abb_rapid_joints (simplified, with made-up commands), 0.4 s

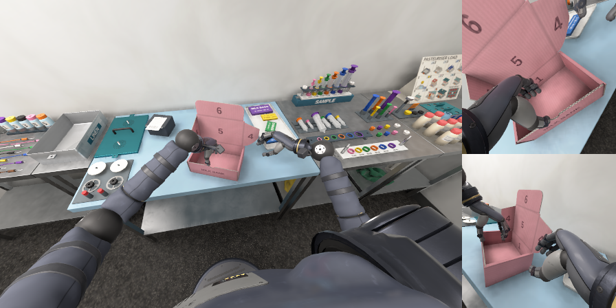R joints -6 31 19 111 79 -55 -16, 501 -300 1004, 32 57 -76, 88 11 46, 36, tips 15 21 125, 21 72 125, 4 72 125, -13 73 122, -28 75 110. L joints 50 7 -59 84 33 -71 24, 564 -88 956, -2 -1 -100, -79 61 1, 57, tips 15 -12 125, 21 -84 125, 4 -83 125, -12 -84 121, -26 -83 111. Torso joints 785. Base. Head -19 50. Camera 123 -26 1492, 61 -21 -76, -33 -94 0
T_ROB_R: MoveAbsJ [-6.3,30.5,18.7,110.6,78.9,-55.0,-15.7], v10, fine, tool0;
T_ROB_R: g_MoveTo 36.3;
T_ROB_R: Set_thumb [15.5,21.0,124.9];
T_ROB_R: Set_index [20.7,72.4,125.2];
T_ROB_R: Set_middle [4.2,72.3,125.3];
T_ROB_R: Set_ring [-12.9,73.2,121.8];
T_ROB_R: Set_little [-27.8,75.1,109.6];
T_ROB_L: MoveAbsJ [50.5,6.7,-59.4,84.2,33.3,-71.0,23.8], v10, fine, tool0;
T_ROB_L: g_MoveTo 56.8;
T_ROB_L: Set_thumb [14.6,-11.8,124.7];
T_ROB_L: Set_index [20.9,-83.8,125.3];
T_ROB_L: Set_middle [3.7,-83.4,124.9];
T_ROB_L: Set_ring [-12.3,-83.9,121.2];
T_ROB_L: Set_little [-26.5,-83.0,110.8];
Set_torso [784.6];
Set_base [0.0,0.0,0.0];
Set_head [-19.2,49.6];

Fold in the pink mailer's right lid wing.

T_ROB_R: MoveAbsJ [-7.5,28.5,20.0,111.7,75.8,-52.8,-12.3], v20, fine, tool0;
T_ROB_R: g_MoveTo 36.0;
T_ROB_R: Set_thumb [15.6,21.0,124.9];
T_ROB_R: Set_ring [-12.8,72.3,121.8];
T_ROB_R: Set_little [-27.9,75.2,109.6];
T_ROB_L: MoveAbsJ [52.9,3.8,-59.3,71.2,39.2,-61.6,10.4], v150, fine, tool0;
T_ROB_L: g_MoveTo 49.5;
T_ROB_L: Set_thumb [15.3,-16.8,124.1];
T_ROB_L: Set_index [20.9,-79.0,125.3];
T_ROB_L: Set_middle [3.7,-80.8,124.9];
T_ROB_L: Set_ring [-12.4,-81.5,121.2];
T_ROB_L: Set_little [-27.5,-85.2,109.0];
Set_base [0.2,0.0,0.0];
Set_head [-19.1,49.6];
